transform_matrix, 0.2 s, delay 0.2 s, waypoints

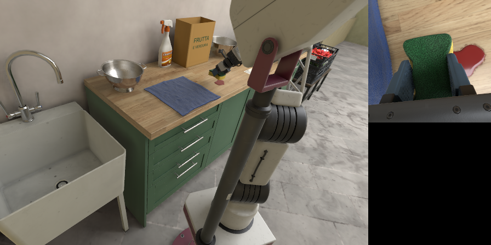R 777 -200 1083, 55 24 -80, 39 -92 0, 48. Camera -385 516 1639, 73 -33 -60, -33 -94 12
matrix: 0.734 0.394 0.553 0.777 0.312 -0.919 0.240 -0.200 0.603 -0.004 -0.797 1.083; gripper: 0.048

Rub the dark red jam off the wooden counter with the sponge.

matrix: 0.762 0.287 0.581 0.810 0.229 -0.958 0.174 -0.254 0.606 0.001 -0.795 1.041; gripper: 0.047
